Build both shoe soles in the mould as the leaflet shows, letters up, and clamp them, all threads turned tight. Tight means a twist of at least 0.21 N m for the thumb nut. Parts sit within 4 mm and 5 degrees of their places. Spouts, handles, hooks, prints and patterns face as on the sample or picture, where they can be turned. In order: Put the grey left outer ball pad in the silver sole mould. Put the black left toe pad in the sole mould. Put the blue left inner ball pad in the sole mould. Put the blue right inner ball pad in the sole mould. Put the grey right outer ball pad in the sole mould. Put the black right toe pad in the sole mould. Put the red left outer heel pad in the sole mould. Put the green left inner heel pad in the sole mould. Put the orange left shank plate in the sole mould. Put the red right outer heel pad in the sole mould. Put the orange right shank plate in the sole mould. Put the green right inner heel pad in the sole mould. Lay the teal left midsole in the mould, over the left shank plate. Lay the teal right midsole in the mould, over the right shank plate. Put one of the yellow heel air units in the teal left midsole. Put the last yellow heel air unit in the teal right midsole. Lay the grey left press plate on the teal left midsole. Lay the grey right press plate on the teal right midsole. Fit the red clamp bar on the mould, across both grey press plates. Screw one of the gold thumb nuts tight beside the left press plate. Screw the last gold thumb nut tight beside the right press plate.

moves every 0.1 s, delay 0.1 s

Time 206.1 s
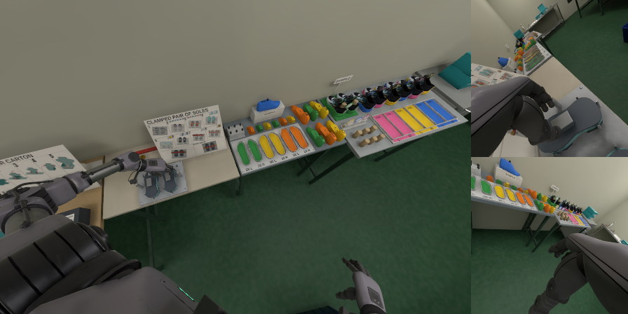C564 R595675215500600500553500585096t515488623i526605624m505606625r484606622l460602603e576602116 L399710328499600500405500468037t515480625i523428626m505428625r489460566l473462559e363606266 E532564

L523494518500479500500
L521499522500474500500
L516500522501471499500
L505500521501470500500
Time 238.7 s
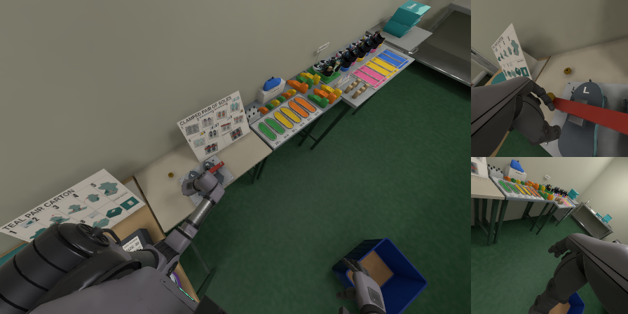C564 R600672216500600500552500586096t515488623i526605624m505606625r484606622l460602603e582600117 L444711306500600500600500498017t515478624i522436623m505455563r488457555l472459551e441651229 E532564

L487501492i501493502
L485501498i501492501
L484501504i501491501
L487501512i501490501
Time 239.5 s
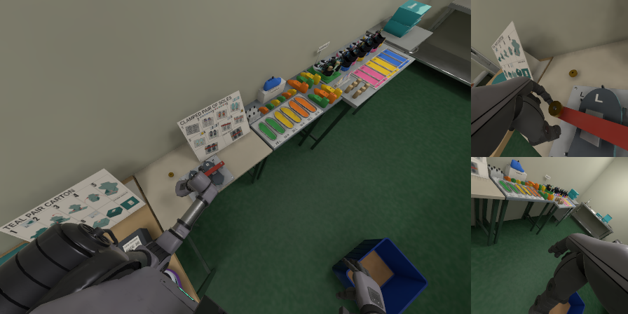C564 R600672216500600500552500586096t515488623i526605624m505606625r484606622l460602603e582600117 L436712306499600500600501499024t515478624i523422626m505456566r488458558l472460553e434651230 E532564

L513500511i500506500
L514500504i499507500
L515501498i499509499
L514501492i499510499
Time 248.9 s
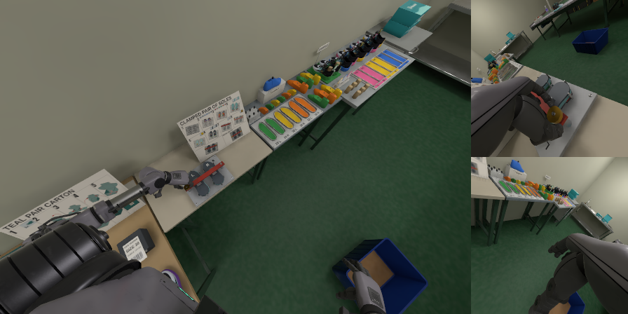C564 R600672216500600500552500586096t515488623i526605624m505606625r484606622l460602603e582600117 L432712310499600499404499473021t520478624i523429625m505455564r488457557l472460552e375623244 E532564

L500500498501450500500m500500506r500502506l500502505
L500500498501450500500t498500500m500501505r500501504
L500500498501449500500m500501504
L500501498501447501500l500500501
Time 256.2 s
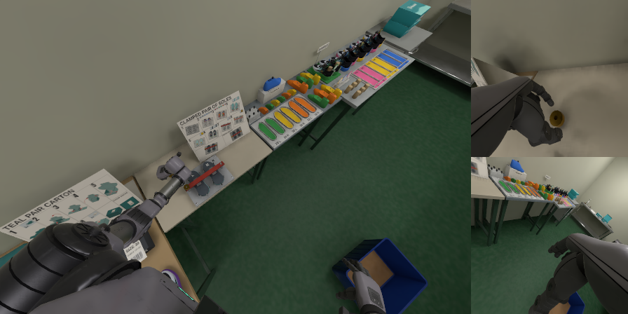C564 R600672216500600500552500586096t515488623i526605624m505606625r484606622l460602603e582600117 L400727332500600500600500497028t515483625i523424626m505456574r489460566l473463559e414646256 E532564

L499514498t500494500i500505500
L500511499t500495500i500505500
L500505499t500495500i500505500
Lt500495500i500505500
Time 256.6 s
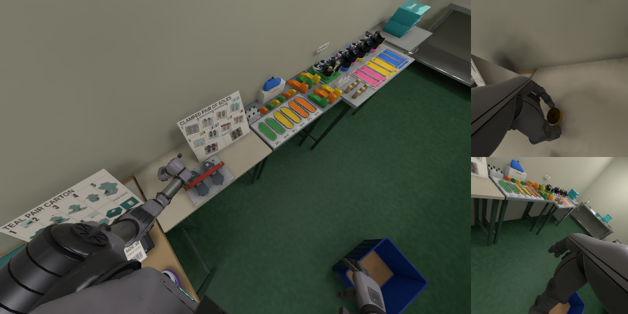C564 R600672216500600500552500586096t515488623i526605624m505606625r484606622l460602603e582600117 L399731331499600500600501498020t515478625i523429626m505456574r489460566l473463559e416647257 E532564

Lt500495500i500505500
Lt500497499i500503499
Lt501493498i500507498m500500498r500500498l500500499
Lt501488497i499511497m500500497r500500497l500500497
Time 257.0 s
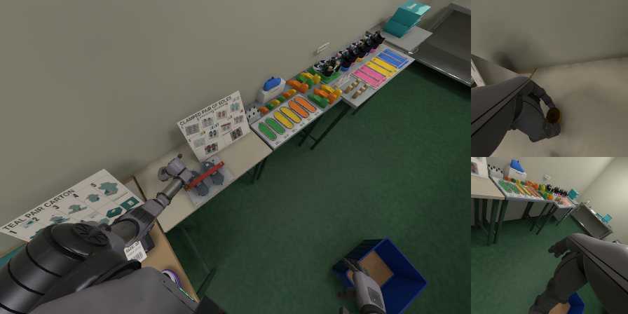C564 R600672216500600500552500586096t515488623i526605624m505606625r484606622l460602603e582600117 L399731331499600500600501498015t515475625i522432626m505456574r489460566l473463559e416647257 E532564

Li499511497m500500497
L502499501t502488497i499512497m500500497r500500497
L507494502m500500497r500500497l500500498
L516487503m500500497l500500498
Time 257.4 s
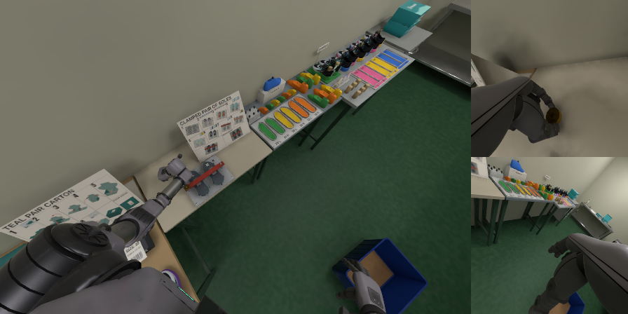C564 R600672216500600500552500586096t515488623i526605624m505606625r484606622l460602603e582600117 L399731331499600500600501498014t514474624i522434625m505456571r489460563l473463556e417647257 E532564

L527478504m500500497r500500497l500500498
L536471505m500500497l500499498
L542467507
L543467507m500500497r500499498l500499498
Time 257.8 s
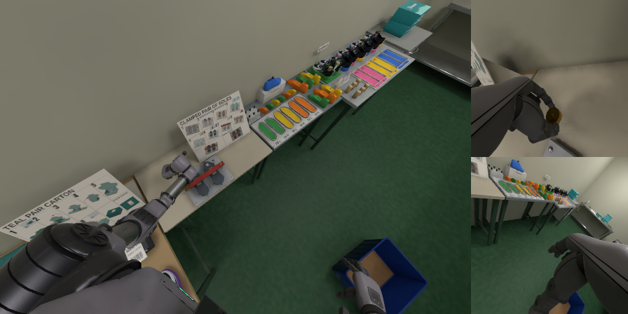C564 R600672216500600500552500586096t515488623i526605624m505606625r484606622l460602603e582600117 L407725332499600500600501498013t514473624i522433626m505456568r489460559l473463554e420648256 E532564

L543466506499500499500
L544466506
L545467507t504489498m500499498r500499499l500499499
L545471507
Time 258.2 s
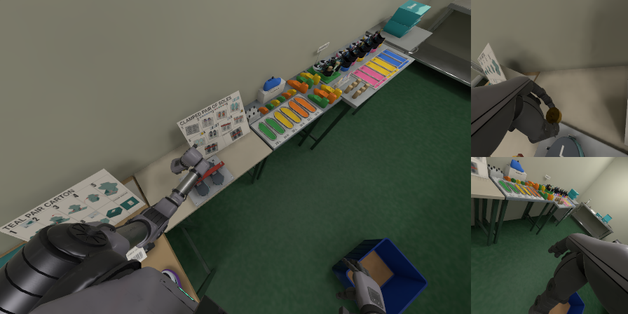C564 R600672216500600500552500586096t515488623i526605624m505606625r484606622l460602603e582600117 L427709336500600500600500498013t514473624i522433626m505456564r488459557l473461552e429649257 E532564

L546476507
L549482507
L549490507
L548496507
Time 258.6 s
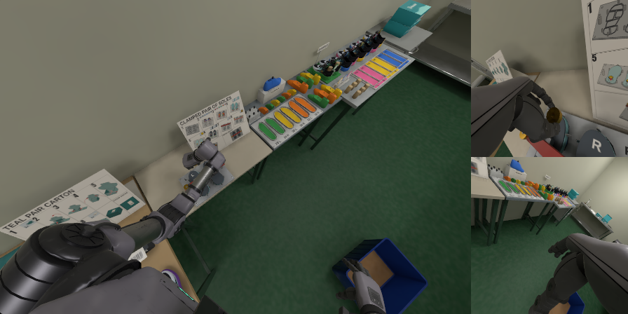C564 R600672216500600500552500586096t515488623i526605624m505606625r484606622l460602603e582600117 L446699339500600500600500498014t515474625i522434626m505455563r488458557l472461551e445649261 E532564

L547499507
L548499507
L544500507
L540500506
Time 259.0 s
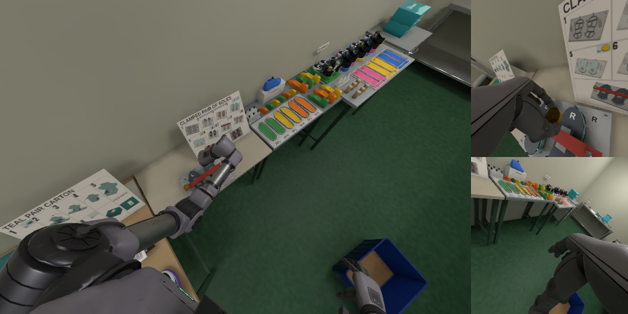C564 R600672216500600500552500586096t515488623i526605624m505606625r484606622l460602603e581600117 L463698341500600500600500498014t515474625i522434626m505455563r488458557l472461551e461644266 E532564

L529500504
L518500502
L507503501
L502505501
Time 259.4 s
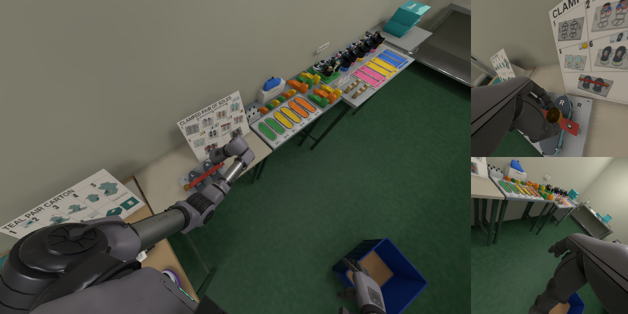C564 R600672216500600500552500586096t515488623i526605624m505606625r484606622l460602603e582600117 L478698344500600500600500498014t515474625i522434626m505455563r488458557l472461551e470640270 E532564

L500505500
L500504500
hold
L499501500
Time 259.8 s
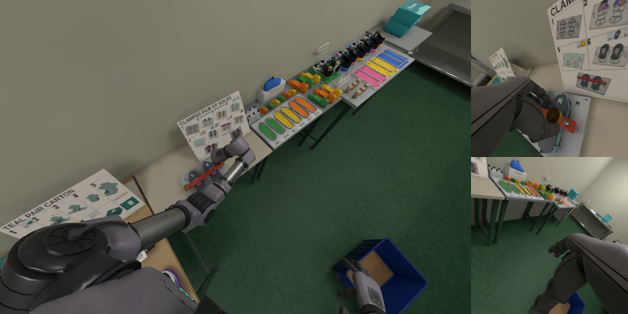C564 R600672216500600500552500586096t515488623i526605624m505606625r484606622l460602603e582600117 L478699344500600500600500498014t515474625i522434626m505455563r488458557l472461551e471639270 E532564

hold
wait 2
L500501500
L500503500
L501505501
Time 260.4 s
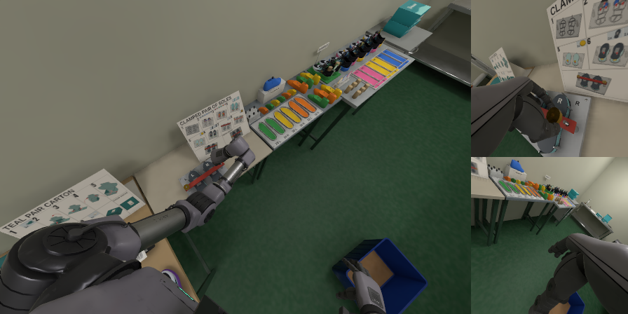C564 R600672216500600500552500586096t515488623i526605624m505606625r484606622l460602603e582600117 L478700344500600500600500498014t515474625i522434626m505455563r488458557l472461551e471639270 E532564

L501506501
L501506501
L501505501
L500505501t501488497r500499499l500499499
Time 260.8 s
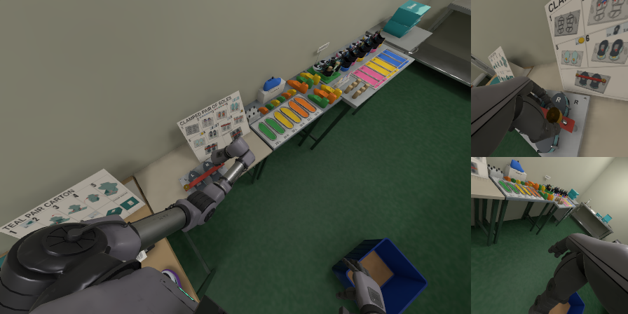C564 R600672216500600500552500586096t515488623i526605624m505606625r484606622l460602603e582600117 L478702344500600500600500498014t515474625i522434626m505455563r488458557l472461551e471639271 E532564

L500506501
L500506500
L500506500
L500506500
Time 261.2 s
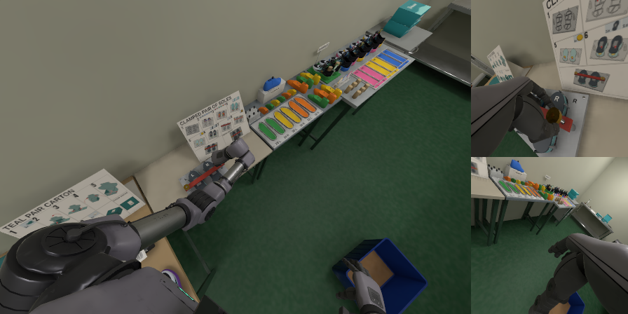C564 R600672216500600500552500586096t515488623i526605624m505606625r484606622l460602603e582600117 L479705344500600500600500498014t514474624i522434626m505455563r488457556l472460550e471638272 E532564

L500506500
L500506500
L500505500t504489497
L500506500
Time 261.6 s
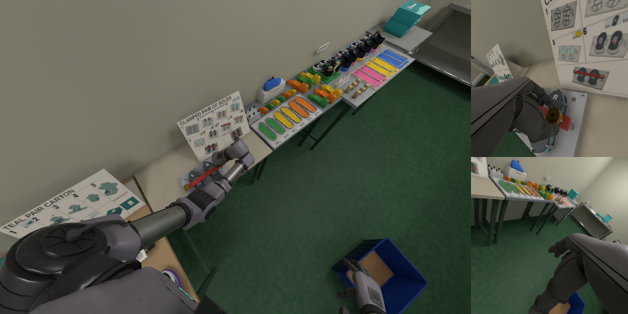C564 R600672216500600500552500586096t515488623i526605624m505606625r484606622l460602603e582600117 L479707344500600500600500498014t514474624i522434626m505455563r488457556l472460550e471638272 E532564

L500506500
L500506500
L500505500
L500505500
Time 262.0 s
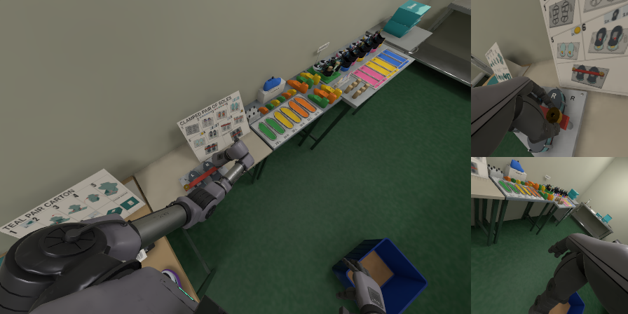C564 R600672216500600500552500586096t515488623i526605624m505606625r484606622l460602603e582600117 L479710344500600500600500498014t515474624i522434626m505455563r488457556l472460550e472637273 E532564

hold
hold
L500500500
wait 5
Lt501493499i499507498
L500500501500502500500t500499500i500501500
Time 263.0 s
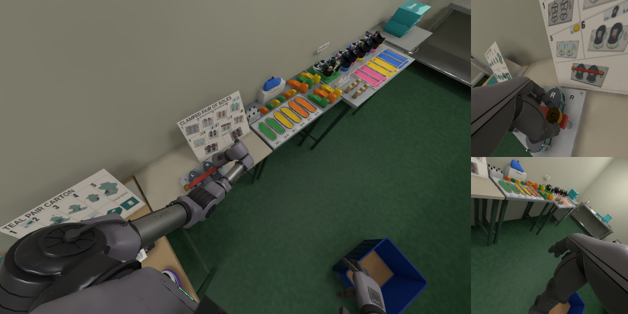C564 R600672216500600500552500586096t515488623i526605624m505606625r484606622l460602603e582600117 L479711344500600500600500498014t515474624i522434626m505455563r488457556l472460550e472637274 E532564

L500500501500512500500t500501500i500499500
L500501501500525500500
L499501500500541500500t501501500i500500499
L498501500500554499500i500499500
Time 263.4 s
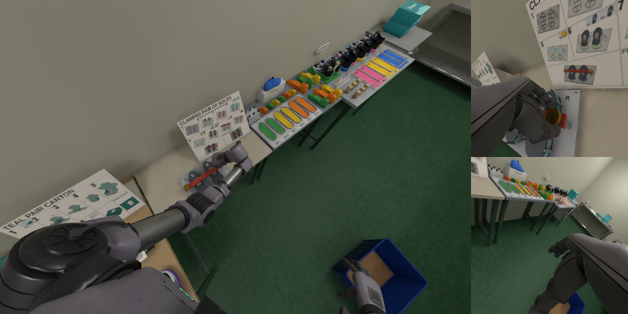C564 R600672216500600500552500586096t515488623i526605624m505606625r484606622l460602603e582600117 L479711345500600500598500482017t515476624i522432626m505455563r488457556l472460550e470640270 E532564

L497501499500561499500t500503500i500497500
L497500500501560500500
L499499502502551500500i500497500m500501504r500502504l500501503
L499499502502537500500m500502507r500503506l501503505
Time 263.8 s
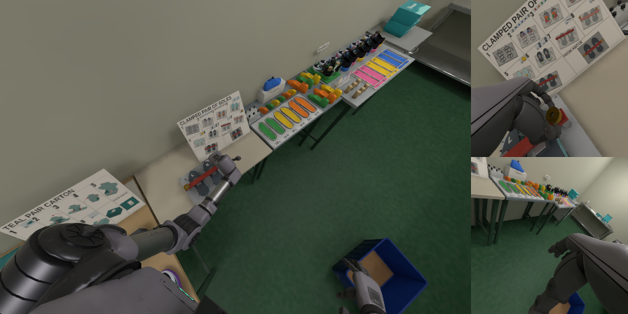C564 R600672216500600500552500586096t515488623i526605624m505606625r484606622l460602603e582599117 L478711345500600499548499412021t515479624i523430626m505455563r488457556l472460550e458649252 E532564

L500499501501520499500i500499500m500502508r500502508l501502506
Lm500500506l500501505
Lm500499505r500500504l500500504
L500500500500500500500
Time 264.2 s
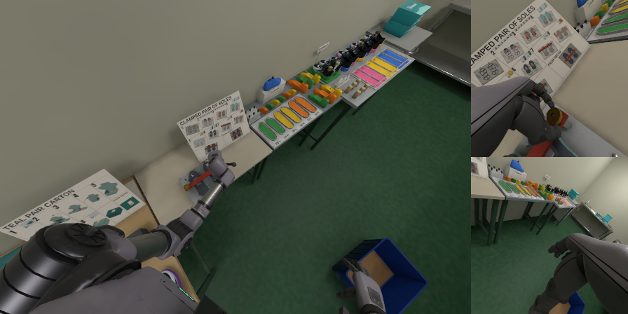C564 R600672216500600500552500586096t515488623i526605624m505606625r484606622l460602603e582600117 L478711345500600500524500403021t515479624i523428626m505457572r489460564l473462557e451650247 E532564

hold
Lr500500501l500500501
L502501499
L507501493
L513500487
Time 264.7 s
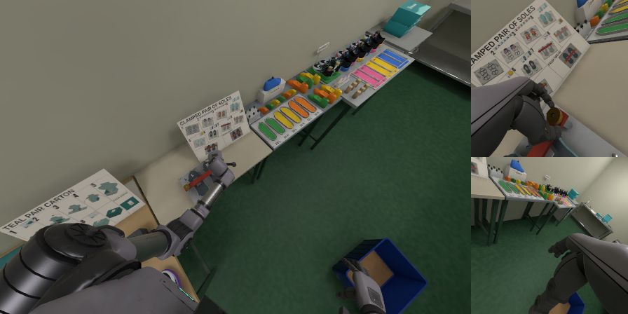C564 R600672216500600500552500586096t515488623i526605624m505606625r484606622l460602603e582600117 L478711345500600500524500403022t515479624i523428626m505456574r489460566l473462559e451650247 E532564

L513500484
L510501484
L502501484i500507499
L495501484i499508499
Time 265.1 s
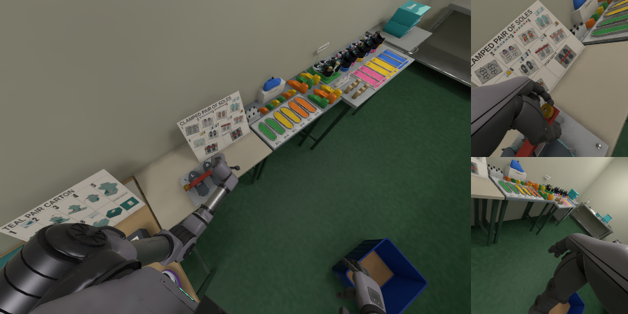C564 R600672216500600500552500586096t515488623i526605624m505606625r484606622l460602603e582600117 L483711340500600500524500403025t515479624i523422626m505456574r489460566l473462560e454650243 E532564

L488501486i499510499
L480502489i499510499
L474502494i499508499
L476502501
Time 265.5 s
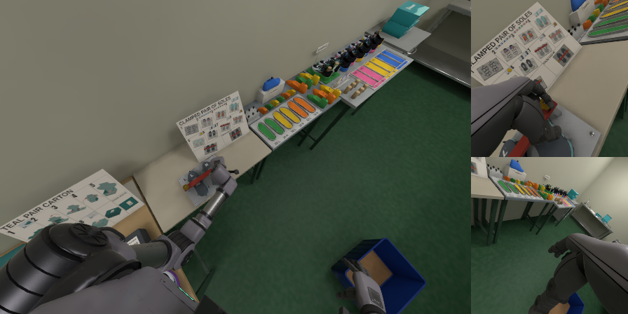C564 R600672216500600500551500586096t515488623i526605624m505606625r484606622l460602603e581600117 L481711335501600500523500403019t515479624i522434625m505456574r489460566l473462560e452651237 E532564

L485501509i501496501
L491500513t500499500i501494501
L498500515i501494501
L504499516i501492501
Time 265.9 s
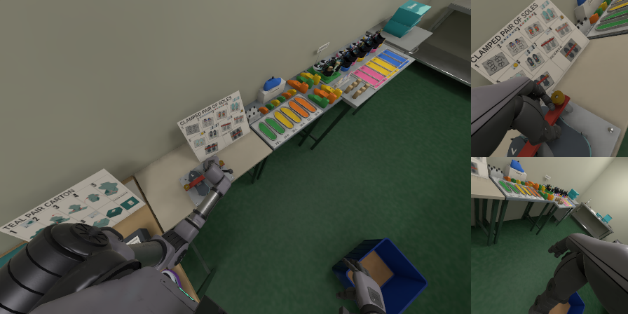C564 R600672216500600500552500586096t515488623i526605624m505606625r484606622l460602603e582600117 L474711337500600500524500403018t515479624i522436625m505456574r489460566l473462560e447651239 E532564

L511499514i501492501
L517499510i501492501
L522500504
L520500497
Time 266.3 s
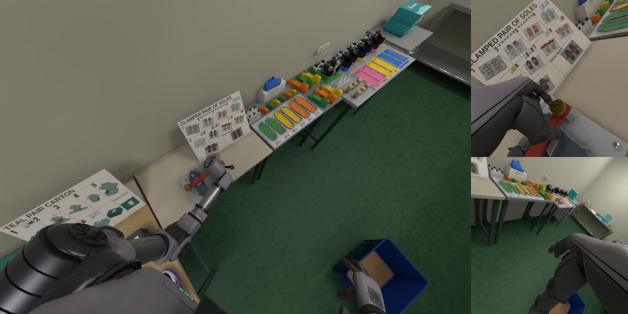C564 R600672216500600500552500586096t515488623i526605624m505606625r484606622l460602603e582600117 L476711342500600500525500403023t515479624i523425626m505456574r489460566l473462560e450651244 E532564

L514501491i500504500
L509501488i500505500
L503501485i499507499
L496501483i499509499
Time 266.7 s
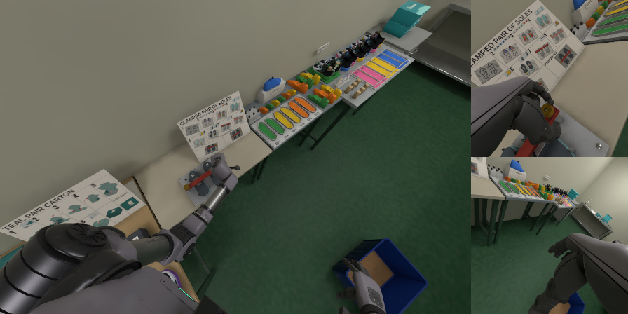C564 R600672216500600500552500586096t515488623i526605624m505606625r484606622l460602603e582600117 L482711341500600500524500403025t515478624i523421626m505456574r489460566l473462560e454650243 E532564

L488502485i499511498
L481502489i499511498
L474502494i499510498
L475502501
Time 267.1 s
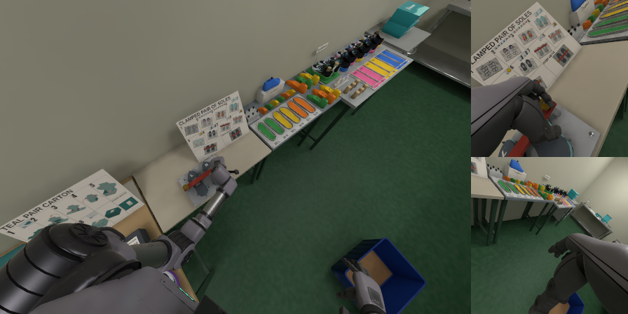C564 R600672216500600500551500586096t515488623i526605624m505606625r484606622l460602603e581600117 L481711335501600500523500403018t515478624i522434624m505456574r489460566l473462560e452651238 E532564

L484501509i500496502
L490500513i501494502
L497500515i501492502
L503500516i501490502
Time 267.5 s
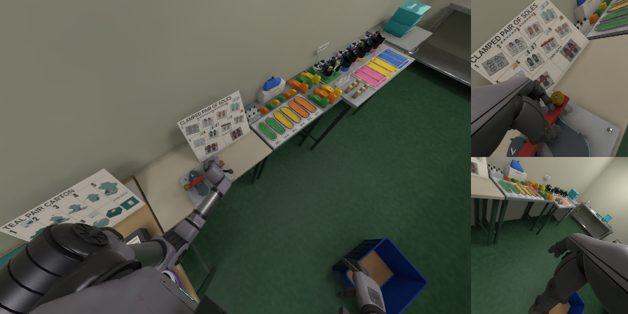C564 R600672216500600500552500586096t515488623i526605624m505606625r484606622l460602603e582600117 L474711337500600500524500403016t515478624i522437624m505456574r489460566l473462560e447651239 E532564

L511500514i501490502
L517499510i501491502
L522500504
L520500498
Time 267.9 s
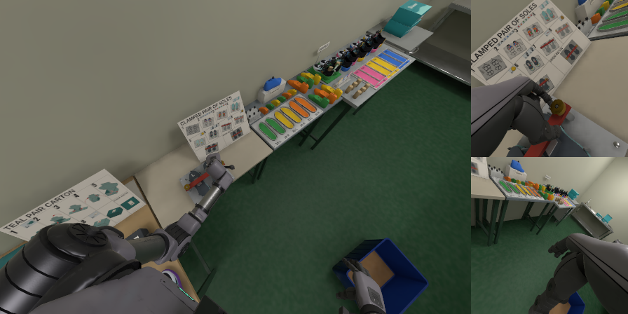C564 R600672216500600500552500586096t515488623i526605624m505606625r484606622l460602603e582600117 L476711342500600500525500403023t515478624i523424626m505456574r489460566l473462560e450651244 E532564

L514501491i500504499
L509500488i500505499
L502501485i499507499
L495501484i499507499
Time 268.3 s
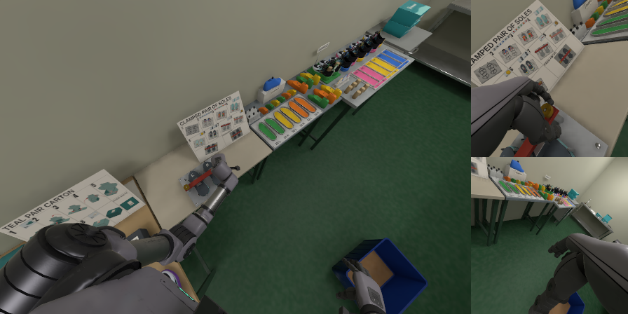C564 R600672216500600500552500586096t515488623i526605624m505606625r484606622l460602603e582600117 L483711340500600500524500403024t515478624i523422626m505456574r489460566l473462560e454650243 E532564

L487501486i499508499
L480502489i499509498
L473502494i499509498
L474502501
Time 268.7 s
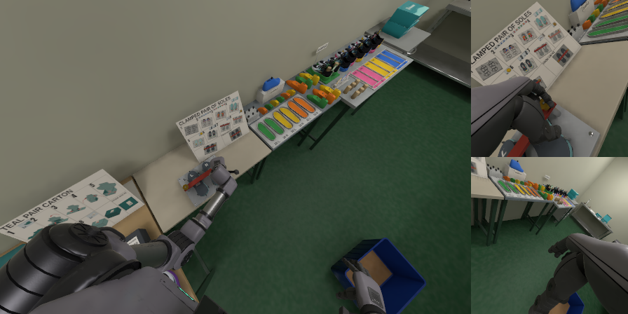C564 R600672216500600500551500586096t515488623i526605624m505606625r484606622l460602603e581600117 L481711335501600500523500403019t515478624i522433625m505456574r489460566l473462560e452651238 E532564

L484501509i500496501
L491500513i501494502
L497500516i501493502
L504499516i501493502
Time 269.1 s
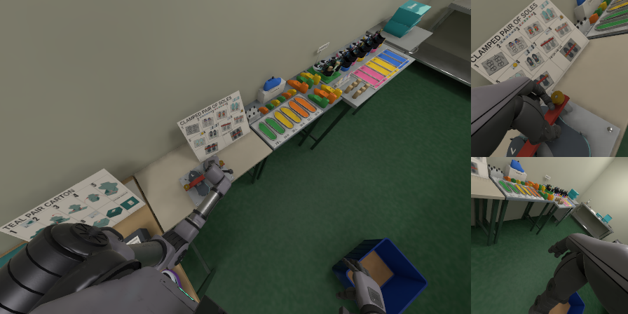C564 R600672216500600500552500586096t515488623i526605624m505606625r484606622l460602603e582600117 L474711336500600500524500403018t515478624i522435624m505456574r489460566l473462560e447651239 E532564

L511500514i501493502
L516499510i501493501
L514499505
L507500501
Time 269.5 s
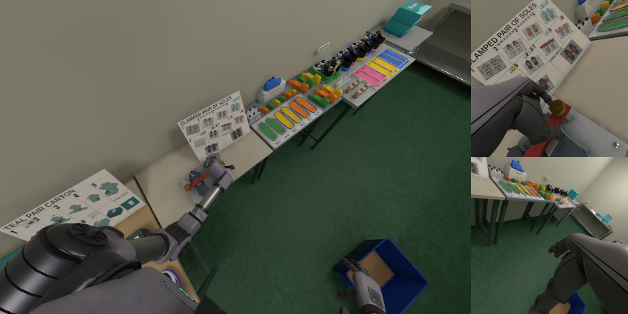C564 R599672216500600500552500586096t515488623i526605624m505606625r484606622l460602603e582600117 L475712342500600500525500403022t515478624i523426626m505456574r489460566l473462560e450651245 E532564

Li500503500
Li500505500
L502500499i500506499
L507500498i499507499
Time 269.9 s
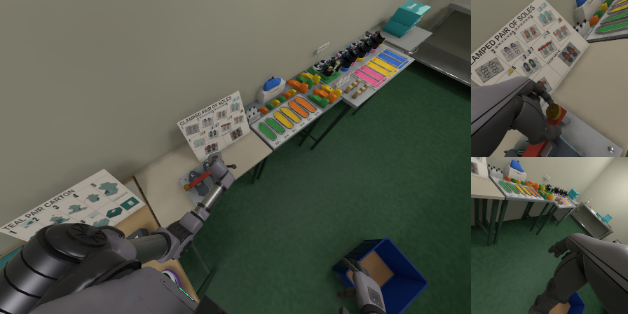C564 R600672216500600500552500586096t515488623i526605624m505606625r484606622l460602603e582600117 L478711343500600500524500403024t515478624i523423626m505456574r489460566l473462560e451651245 E532564

L512500495i499508499
L514501491i499508499
L510501487i499509499
L503502485
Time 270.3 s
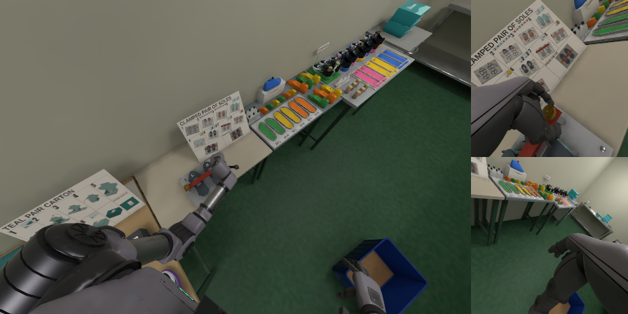C564 R600672216500600500552500586096t515488623i526605624m505606625r484606622l460602603e582600117 L482711342500600500524500403023t515478624i523424626m505456574r489460566l473462560e454650244 E532564

L496501483i499510498
L489501485
L482502488
L480502495
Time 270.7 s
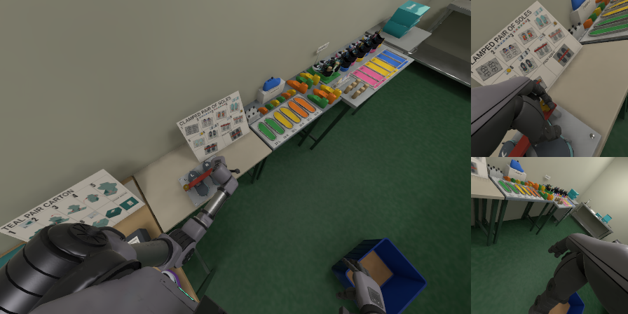C564 R600672216500600500552500586096t515488623i526605624m505606625r484606622l460602603e582600117 L482711336501600500524500403018t515478624i522434624m505456574r489460566l473462560e453651239 E532564

L481501501i500497501
L484500506i501494502
L487500510i501492502
L494500514i501491502
